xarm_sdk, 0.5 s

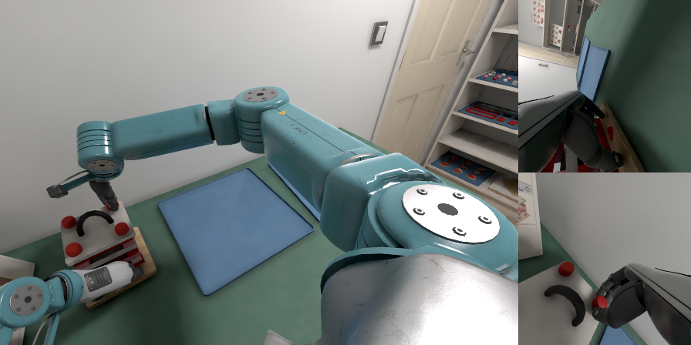R 641 -260 145, 0 1 -100, 96 -28 0, 18, tips 14 31 124, 24 64 125, 6 64 125. L 540 -167 23, 47 -22 -86, 40 92 -1, 47, tips 10 -4 123, 13 -89 125, 6 -43 73. Base. Head -59 37. Camera 118 -74 560, 41 -68 -60, -86 -52 0
right.set_servo_cartesian([640.9, -260.0, 144.9, 180.0, -0.4, 73.8])
right.set_gripper_position(158)
right.move_thumb(14.4, 31.0, 123.7)
right.move_index(23.5, 64.0, 125.1)
right.move_middle(5.6, 63.7, 124.6)
left.set_servo_cartesian([540.4, -167.4, 23.2, -179.0, 30.8, 157.1])
left.set_gripper_position(415)
left.move_thumb(10.4, -4.4, 123.5)
left.move_index(12.6, -89.3, 125.3)
left.move_middle(6.4, -43.3, 72.9)
base.move(0.0, 0.0, 0.0)
head.move(-58.9, 37.2)

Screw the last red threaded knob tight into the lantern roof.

right.set_servo_cartesian([642.9, -259.1, 144.8, 180.2, -0.1, 32.6])
right.set_gripper_position(29)
right.move_thumb(15.3, 33.6, 123.8)
right.move_index(23.5, 62.6, 125.0)
right.move_middle(5.5, 62.4, 124.5)
left.set_servo_cartesian([539.1, -164.7, 13.8, -179.6, 30.0, 156.7])
left.set_gripper_position(402)
left.move_thumb(15.5, -5.2, 124.0)
left.move_index(15.4, -87.5, 125.6)
left.move_middle(6.4, -43.4, 72.4)
base.move(-0.1, -0.1, 0.0)
head.move(-58.8, 37.2)
